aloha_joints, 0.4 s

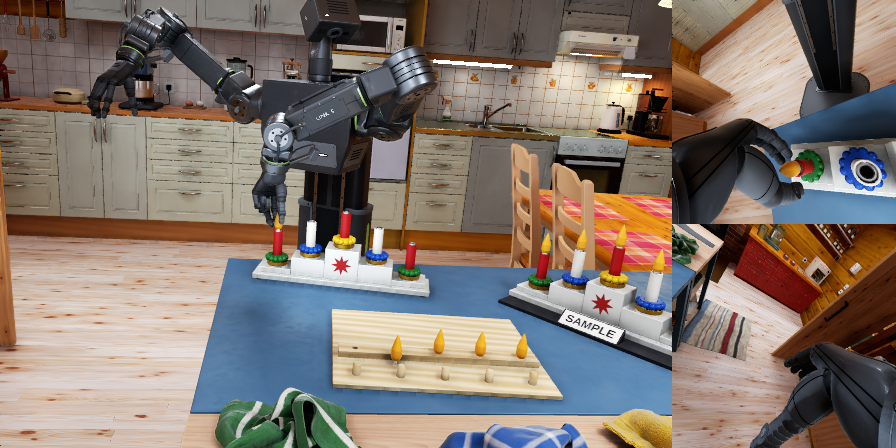R joints -14 128 27 114 101 -54 45, 494 -283 336, 0 0 -100, 100 0 0, 81, tips 13 -10 103, 18 89 104, 3 90 105, -11 90 102, -24 88 86. L joints 118 29 -127 114 120 -53 -62, 407 90 130, 22 31 -92, 55 74 38, 29, tips 13 -18 104, 20 -60 105, 6 -60 106, -8 -33 55, -18 -33 49. Torso joints 709. Base. Camera 1519 724 480, -88 -39 -26, -42 91 7
[2.063, 0.510, -2.217, 1.988, 2.102, -0.930, -1.083, 0.36, 0.013, -0.018, 0.104, 0.020, -0.060, 0.105, 0.006, -0.060, 0.106, -0.008, -0.033, 0.055, -0.018, -0.033, 0.049, -0.244, 2.229, 0.463, 1.996, 1.765, -0.939, 0.793, 1.00, 0.013, -0.010, 0.103, 0.018, 0.089, 0.104, 0.003, 0.090, 0.105, -0.011, 0.090, 0.102, -0.024, 0.088, 0.086, 0.709, 0.000, 0.000, 0.000]

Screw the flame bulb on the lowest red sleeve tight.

[2.101, 0.575, -2.249, 2.092, 1.740, -0.795, 0.236, 0.35, 0.012, -0.018, 0.104, 0.020, -0.060, 0.105, 0.006, -0.060, 0.106, -0.008, -0.033, 0.055, -0.018, -0.033, 0.050, -0.244, 2.230, 0.463, 1.996, 1.765, -0.940, 0.792, 1.00, 0.013, -0.010, 0.103, 0.018, 0.089, 0.104, 0.003, 0.090, 0.105, -0.011, 0.090, 0.102, -0.024, 0.088, 0.086, 0.708, 0.000, 0.000, 0.000]
